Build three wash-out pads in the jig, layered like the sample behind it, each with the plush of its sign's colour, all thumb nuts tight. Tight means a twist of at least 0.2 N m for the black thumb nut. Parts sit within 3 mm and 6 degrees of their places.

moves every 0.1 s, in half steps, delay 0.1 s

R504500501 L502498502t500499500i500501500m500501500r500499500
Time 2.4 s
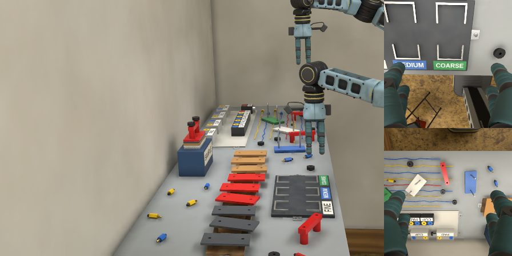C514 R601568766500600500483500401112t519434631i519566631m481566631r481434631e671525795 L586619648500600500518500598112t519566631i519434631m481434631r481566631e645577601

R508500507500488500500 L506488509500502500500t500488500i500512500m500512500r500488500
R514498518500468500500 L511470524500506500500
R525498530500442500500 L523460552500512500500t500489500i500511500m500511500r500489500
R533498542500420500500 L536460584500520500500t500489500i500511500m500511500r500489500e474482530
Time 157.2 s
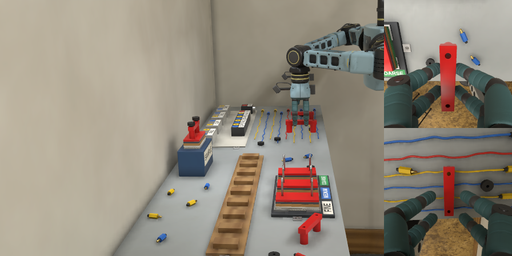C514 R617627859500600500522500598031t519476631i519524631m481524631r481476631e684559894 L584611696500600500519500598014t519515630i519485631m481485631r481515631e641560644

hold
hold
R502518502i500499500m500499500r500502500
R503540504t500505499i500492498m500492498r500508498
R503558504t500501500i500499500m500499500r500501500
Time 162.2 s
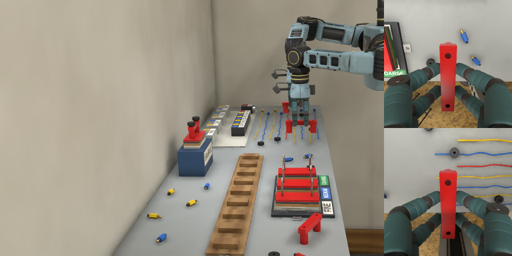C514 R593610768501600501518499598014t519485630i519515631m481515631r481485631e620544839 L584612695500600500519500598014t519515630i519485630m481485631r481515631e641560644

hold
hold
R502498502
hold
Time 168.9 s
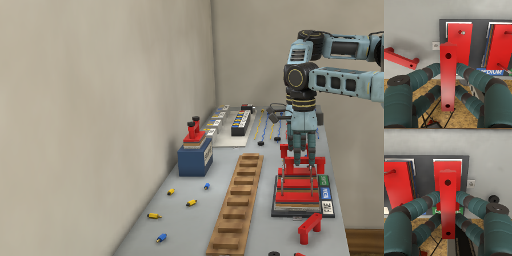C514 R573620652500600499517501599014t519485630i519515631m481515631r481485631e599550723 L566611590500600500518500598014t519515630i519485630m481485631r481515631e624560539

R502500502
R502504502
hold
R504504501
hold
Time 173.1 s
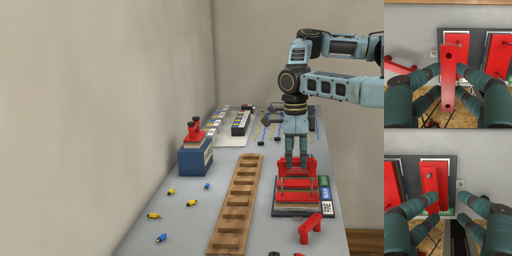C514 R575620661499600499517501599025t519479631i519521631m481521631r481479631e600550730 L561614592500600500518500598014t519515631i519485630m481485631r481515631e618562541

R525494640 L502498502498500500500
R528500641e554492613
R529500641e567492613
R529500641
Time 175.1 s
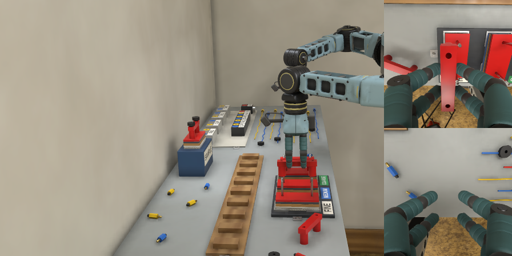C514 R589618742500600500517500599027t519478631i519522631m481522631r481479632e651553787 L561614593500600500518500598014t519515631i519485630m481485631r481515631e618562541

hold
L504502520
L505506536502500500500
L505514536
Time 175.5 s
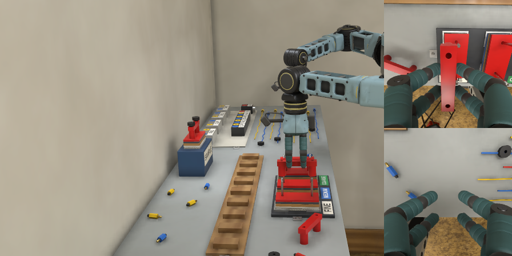C514 R589618742500600500517500599027t519478631i519522631m481522631r481479632e651553787 L562614594500600500518500598014t519515631i519485630m481485631r481515631e618562541

L505518522
L504518509
L505516503
hold
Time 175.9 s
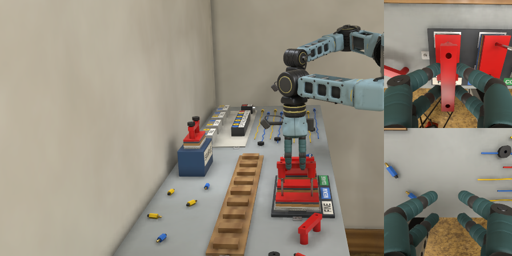C514 R589618742500600500517500599027t519478631i519522631m481522631r481479632e651553787 L562617598500600500518500598014t519515631i519485630m481485631r481515631e615564543

L502506500
hold
hold
hold
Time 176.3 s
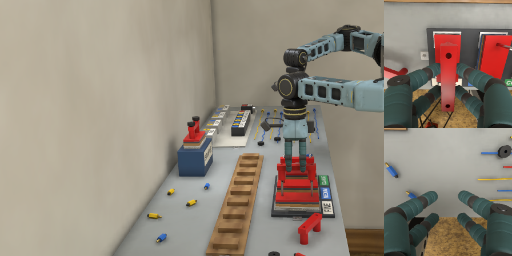C514 R589618742500600500517500599027t519478631i519522631m481522631r481479632e651553787 L562618598500600500518500598014t519515631i519485630m481485631r481515631e615564543

L504502499
L504506499
L504512499
L502512500
hold
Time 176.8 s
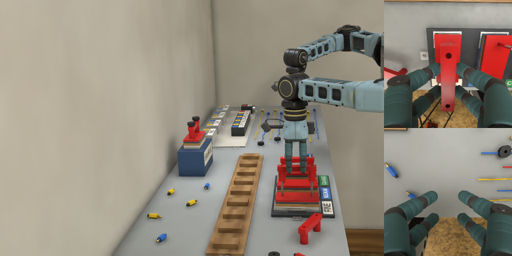C514 R589618742500600500517500599027t519478631i519522631m481522631r481479632e651553787 L562619598500600500518500598014t519515631i519485630m481485631r481515631e616564542

L502504500
hold
hold
L502498500498498500500
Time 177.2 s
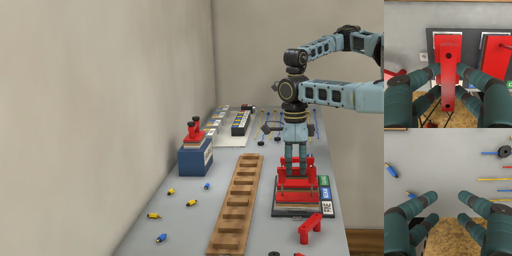C514 R589618742500600500517500599027t519478631i519522631m481522631r481479632e651553787 L562621598500600500518500598014t519515631i519485630m481485631r481515631e616565543

hold
hold
hold
L502516502
L502534502
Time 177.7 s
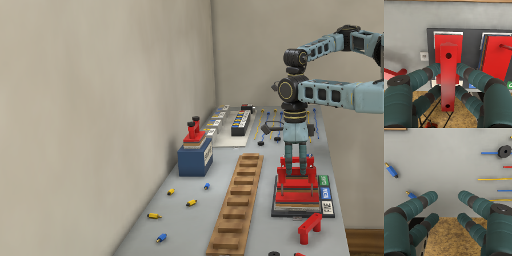C514 R589618742500600500517500599027t519478631i519522631m481522631r481479632e651553787 L562621598500600500517500598014t519515631i519485630m481485631r481515631e615565543

L502544500
L502542500
L502534500
L504526499
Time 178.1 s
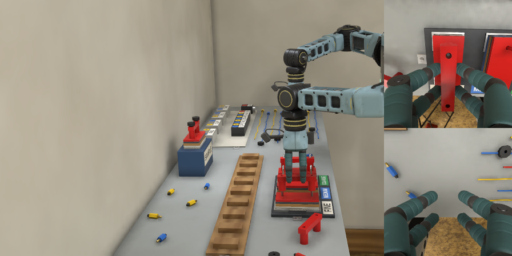C514 R589618742500600500517500599027t519478631i519522631m481522631r481479632e651553787 L562627598500600500517500598014t519516631i519485630m481485631r481515631e615566543

L504514499t500486494i500523489
hold
hold
Lt500490496i500518492m500520491r500480491
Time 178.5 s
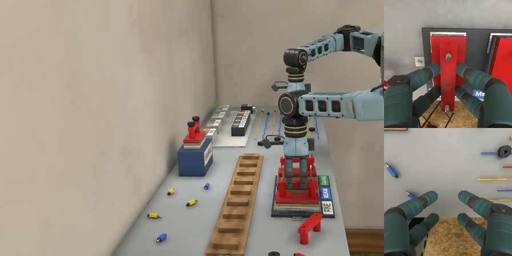C514 R589618742500600500517500599027t519478631i519522631m481522631r481479632e651553787 L562630598500600500517500598014t519515631i519485630m481485631r481515631e615567543

Lt500497499i500506498m500507498r500493498
Lt500501500i500499500m500499500r500501500
Lt500503500i500497500m500497500r500503500
Lt500505500i500495500m500495500r500505500
Lt500506500i500494500m500494500r500506500
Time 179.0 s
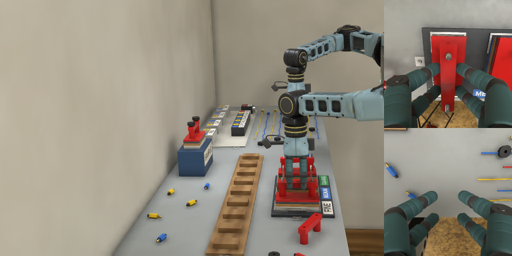C514 R589618742500600500517500599027t519478631i519522631m481522631r481479632e651553787 L562630598500600500517500598019t519518631i519483631m481482631r481518631e615567543

Lt500504500i500496500r500504500
Lm500498500
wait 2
L502496500
L502476500
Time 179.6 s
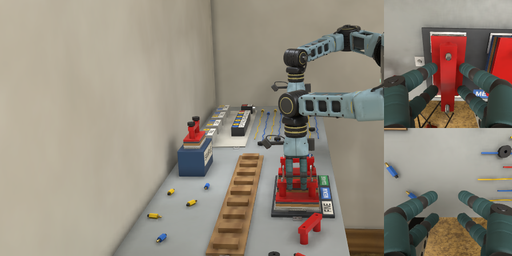C514 R589618742500600500517500599027t519478631i519522631m481522631r481479632e651553787 L562630598500600500517500598028t519522631i519478631m481478631r481522631e615567543

L502454491500494500500
L501440465500472500500
L503442434500448500500
L505460405500424500500
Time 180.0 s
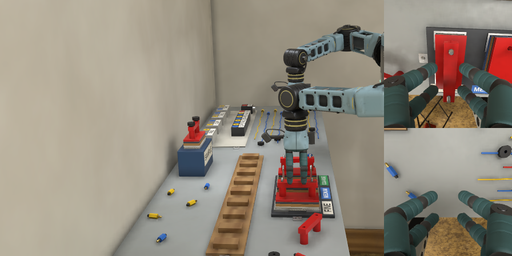C514 R589618742500600500517500599027t519478631i519522631m481522631r481479632e651553787 L562625596500600500513500599028t519522631i519478631m481478631r481522631e617565542

L505480389500412500500
L506496380500406500500
L506504380500406500500
L504512383500408500500
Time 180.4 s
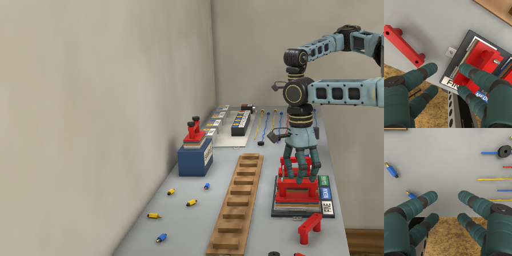C514 R589618742500600500517500599027t519478631i519522631m481522631r481479632e651553787 L563620578500600500465500594028t519522631i519478631m481478631r481522631e627559538

L505522389500412500500
L505534415498432500500
L505538444498456500500
L503530475498480500500
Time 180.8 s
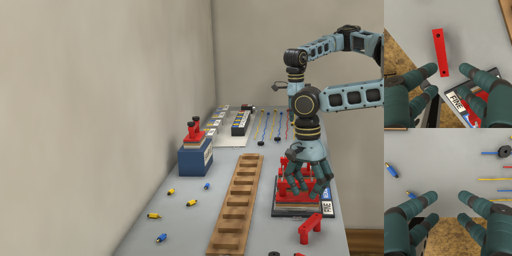C514 R589618742500600500517500599027t519478631i519522631m481522631r481479632e651553787 L563623559500600501423499563028t519522631i519478631m481478631r481522631e635555536

L502514489498492500500
L502504500
hold
hold
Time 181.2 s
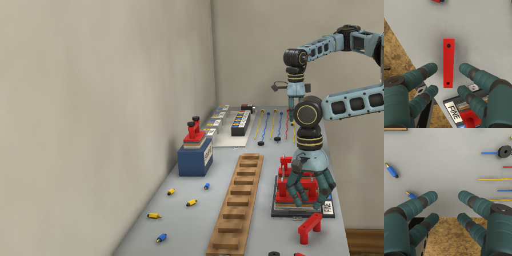C514 R589618742500600500517500599027t519478631i519522631m481522631r481479632e651553787 L563627556500600500417500556028t519522631i519478631m481478631r481522631e635555536

hold
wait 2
L503498504
hold
hold
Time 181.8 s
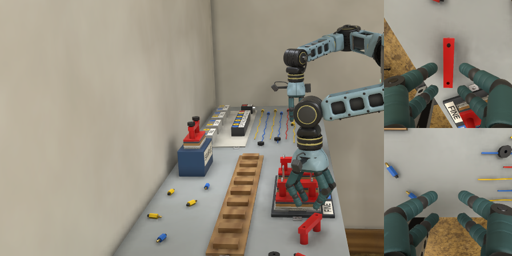C514 R589618742500600500517500599027t519478631i519522631m481522631r481479632e651553787 L563627556500600500417500556028t519522631i519478631m481478631r481522631e635555536

hold
L502520500
L500540500
L500558500
L500560498
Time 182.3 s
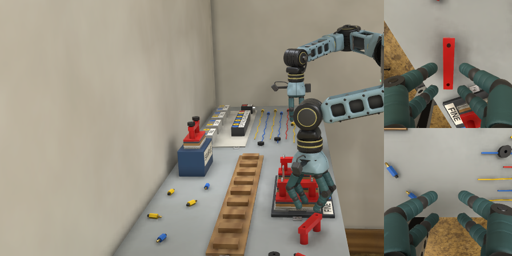C514 R589618742500600500517500599027t519478631i519522631m481522631r481479632e651553787 L563630556500600500417500556028t519522631i519478631m481478631r481522631e634556536

L502554500
L504540499
L502522502
hold
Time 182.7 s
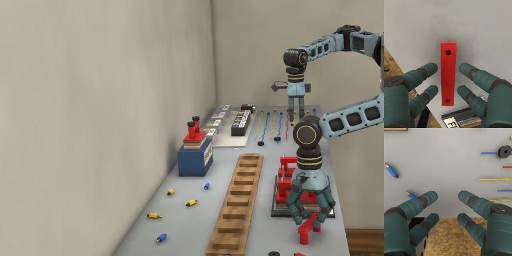C514 R589618742500600500517500599027t519478631i519522631m481522631r481479632e651553787 L563640556500600500417500556028t519522631i519478631m481478631r481522631e632558537

hold
hold
Lt500495500i500504500m500505500r500495500
hold
Li500504500m500505500r500495500
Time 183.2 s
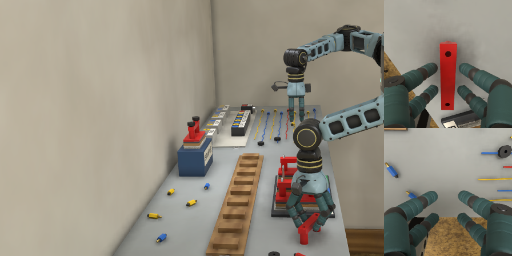C514 R589618742500600500517500599027t519478631i519522631m481522631r481479632e651553787 L563641556500600500417500556027t519522631i519478631m481478631r481522631e632558537

Lt500495500i500504500m500505500r500495500
Lt500495500i500504500m500505500r500495500
Li500504500m500501500r500499500
Lt500497499i500505499m500506498r500494498
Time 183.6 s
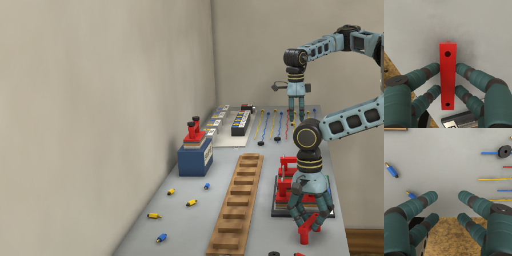C514 R589618742500600500517500599027t519478631i519522631m481522631r481479632e651553787 L563641556500600500417500556018t519516631i519482631m481483632r481517631e632558537

Lt500491496i500515494m500516493r500484493
L502500500t500485493i500524489m500525488r500476488
Lt500484492i500525487m500526486r500475487
Lt500485493m500526487r500476488
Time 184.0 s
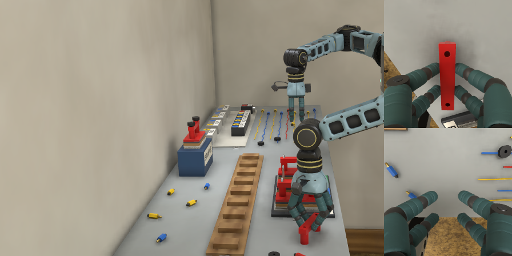C514 R589618742500600500517500599027t519478631i519522631m481522631r481479632e651553787 L563641556500600500417500556015t519515631i519484631m481484631r481515631e632558537

hold
Li500524488
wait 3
L502494502
L503472504500502500500
L503444505500504500500
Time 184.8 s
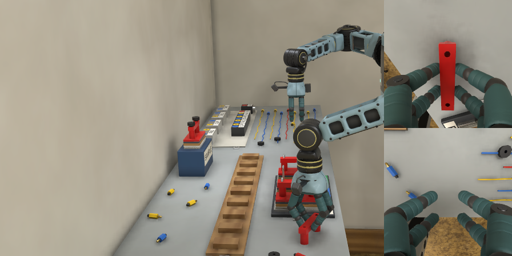C514 R589618742500600500517500599027t519478631i519522631m481522631r481479632e651553787 L563641556500600500417500556014t519514630i519484630m481485631r481515630e632558537

L504414518500510500500
L503394534500518500500
L504394560500530500500
L507406580500542500500
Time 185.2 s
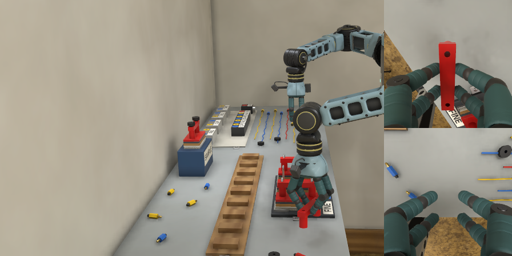C514 R589618742500600500517500599027t519478631i519522631m481522631r481479632e651553787 L563629558500600500420500560014t519514630i519484630m481485631r481515630e634555536

L507430603502552500500
L508452617502560500500
L508474627502566498500
L509488629500568500500
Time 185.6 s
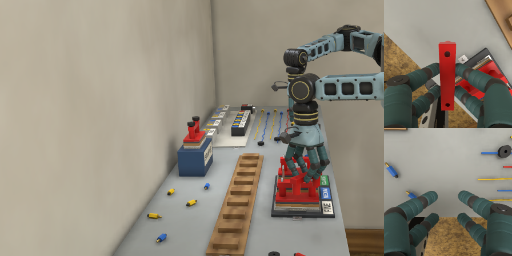C514 R589618742500600500517500599027t519478631i519522631m481522631r481479632e651553787 L564615574499600500440500580014t519514630i519484630m481485631r481515630e631557537

L509496631500568500500e418536527
L511498631500568500500e416534536
L511498631502568500500e411532545
L510498625502566500500e411530553
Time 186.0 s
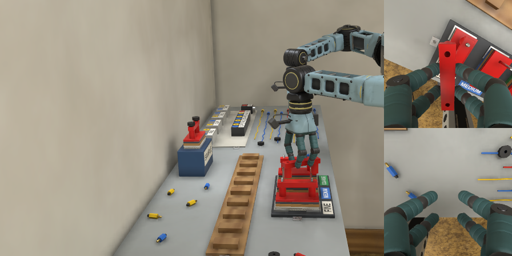C514 R589618742500600500517500599027t519478631i519522631m481522631r481479632e651553787 L565614597500600499477501597014t519514630i519484630m481485631r481515630e618563541

L508498607502556500500
L507498584502544500500
L506498550502526500500
hold
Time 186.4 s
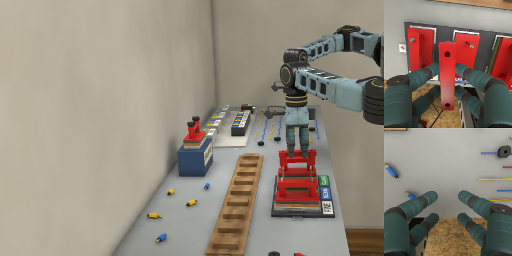C514 R589618742500600500517500599027t519478631i519522631m481522631r481479632e651553787 L566614616500600500512500599014t519514630i519484630m481485631r481515630e604568550

hold
hold
hold
hold
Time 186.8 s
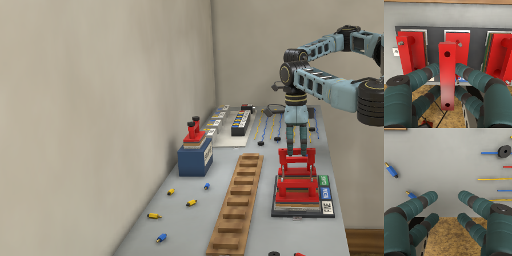C514 R589618742500600500517500599027t519478631i519522631m481522631r481479632e651553787 L567614619500600500517500598014t519514630i519484630m481485631r481515630e602568552

hold
hold
L502500498
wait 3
L504502520498502500500
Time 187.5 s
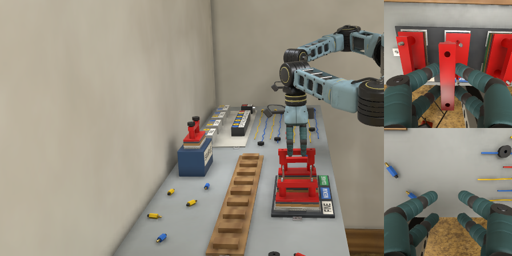C514 R589618742500600500517500599027t519478631i519522631m481522631r481479632e651553787 L567614619500600500517500599014t519514630i519484630m481485631r481515630e602568551

L508506537498504500500
L508512539
L507516525
L504518509500502500500
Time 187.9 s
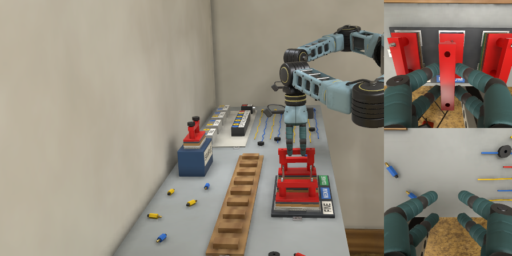C514 R589618742500600500517500599027t519478631i519522631m481522631r481479632e651553787 L567615623500600499519501598014t519514630i519484630m481485631r481515630e599570555

L502516502
L502510498
hold
hold
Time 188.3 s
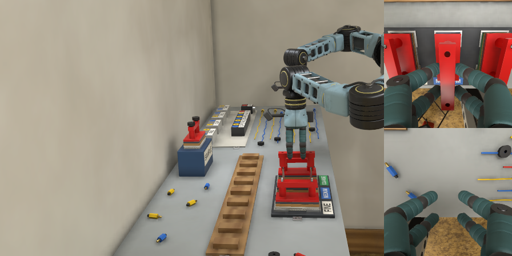C514 R589618742500600500517500599027t519478631i519522631m481522631r481479632e651553787 L567618624500600499520501598014t519514630i519484630m481485631r481515630e599571555

L502500500
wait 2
L504502499
L504504499500498500500t500486494i500525487
L504508499
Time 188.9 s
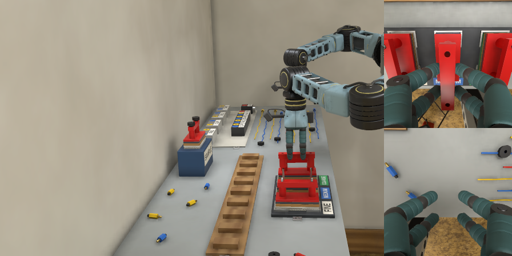C514 R589618742500600500517500599027t519478631i519522631m481522631r481479632e651553787 L568618624500600499520501598014t519514630i519484630m481485631r481515630e599571555

L502508500
L502510500
L502508500
L502506500
